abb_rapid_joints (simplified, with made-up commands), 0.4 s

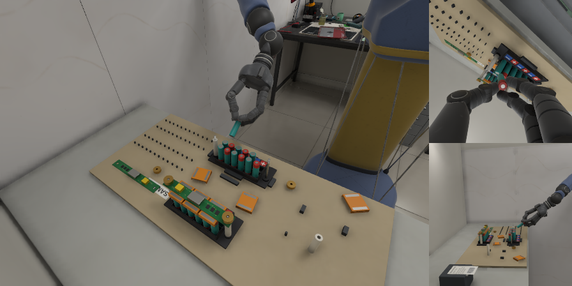R joints 58 94 -90 134 -3 -42 -26, 638 -513 137, 82 -5 -57, -24 88 -41, 2, tips 0 -13 176, 15 19 178, -15 3 176. Torso joints 712. Base. Camera 1147 -312 529, -64 -37 -67, -46 88 -5
MoveAbsJ [57.6,94.5,-90.0,134.1,-3.0,-42.4,-26.5], v10, fine, tool0;
g_MoveTo 1.7;
Set_thumb [0.0,-13.3,175.6];
Set_index [15.2,18.7,178.3];
Set_middle [-15.2,3.2,175.6];
Set_torso [712.3];
Set_base [0.0,0.0,0.0];

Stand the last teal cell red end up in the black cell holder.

MoveAbsJ [64.4,88.6,-80.1,133.2,-40.7,-39.9,-15.0], v100, fine, tool0;
g_MoveTo 0.0;
Set_thumb [0.0,-6.5,172.9];
Set_index [15.2,8.6,174.8];
Set_middle [-15.2,3.0,175.6];
